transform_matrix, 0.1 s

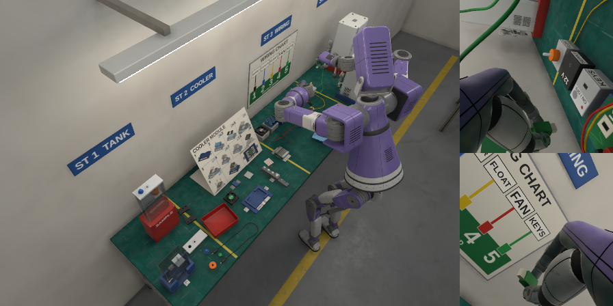R 547 -204 333, 52 -25 -82, 85 27 45, 5, tips 16 33 124, 16 59 125, 7 45 63, -10 43 56. L 602 -101 145, 70 16 -70, -30 95 -8, 4, tips 17 -32 124, 17 -58 126, 6 -45 62, -10 -43 55. Base. Camera -485 1110 1454, 53 -34 -78, -55 -83 -1
right matrix: -0.106 0.850 0.515 0.547 0.930 0.269 -0.252 -0.204 -0.353 0.452 -0.819 0.333; gripper: 0.005; thumb: 0.016 0.033 0.124; index: 0.016 0.059 0.125; middle: 0.007 0.045 0.063; ring: -0.010 0.043 0.056
left matrix: -0.651 -0.304 0.696 0.602 -0.270 0.949 0.163 -0.101 -0.710 -0.082 -0.700 0.145; gripper: 0.004; thumb: 0.017 -0.032 0.124; index: 0.017 -0.058 0.126; middle: 0.006 -0.045 0.062; ring: -0.010 -0.043 0.055
base: 0.000 0.000 0.000

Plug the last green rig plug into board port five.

right matrix: -0.181 0.887 0.425 0.534 0.911 0.314 -0.266 -0.215 -0.369 0.339 -0.865 0.280; gripper: 0.000; thumb: 0.016 0.041 0.123; index: 0.018 0.050 0.123; middle: 0.007 0.045 0.064; ring: -0.010 0.043 0.057
left matrix: -0.647 -0.312 0.696 0.604 -0.284 0.945 0.160 -0.097 -0.708 -0.094 -0.700 0.131; gripper: 0.000; thumb: 0.018 -0.049 0.119; index: 0.019 -0.041 0.119
